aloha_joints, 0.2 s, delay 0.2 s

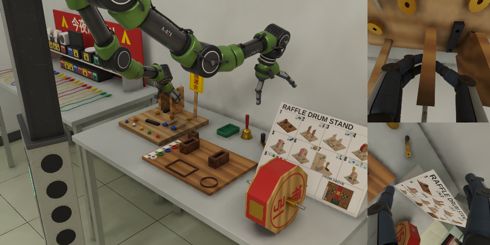R joints -11 44 54 16 -106 25, 745 -61 320, 46 8 -88, 87 -26 43, 126, tips 0 -75 146, 12 74 147, -12 74 147. L joints 29 21 49 -54 -41 -56, 600 558 105, 55 16 -82, -29 96 0, 11, tips 0 13 144, 12 -15 146, -12 -15 146. Torso joints 842. Base. Camera -217 -1250 905, 39 82 -43, 90 -44 -3
[0.510, 0.362, 0.848, -0.941, -0.721, -0.975, 0.09, 0.000, 0.013, 0.144, 0.012, -0.015, 0.146, -0.012, -0.015, 0.146, -0.196, 0.765, 0.946, 0.276, -1.858, 0.434, 1.00, 0.000, -0.075, 0.146, 0.012, 0.074, 0.147, -0.012, 0.074, 0.147, 0.842, 0.000, 0.000, 0.000]

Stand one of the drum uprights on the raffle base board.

[0.509, 0.312, 1.012, -0.850, -0.793, -1.101, 0.00, 0.000, -0.025, 0.115, 0.012, 0.020, 0.125, -0.012, 0.021, 0.126, -0.196, 0.764, 0.949, 0.276, -1.860, 0.435, 1.00, 0.000, -0.075, 0.146, 0.012, 0.074, 0.147, -0.012, 0.074, 0.147, 0.842, 0.000, 0.000, 0.000]
